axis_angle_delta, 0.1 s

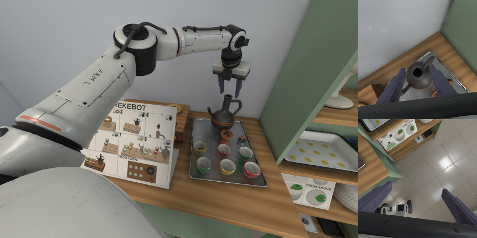R 365 -322 316, 25 -7 -97, -26 -97 0, 128. L 731 246 227, 47 3 -88, 5 -100 0, 60. Base. Head 40 37. Camera 136 56 498, 61 52 -60, 65 -76 0

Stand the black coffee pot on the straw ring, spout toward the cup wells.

right position: 0.0 0.0 0.0
left position: 0.0 0.1 -1.8
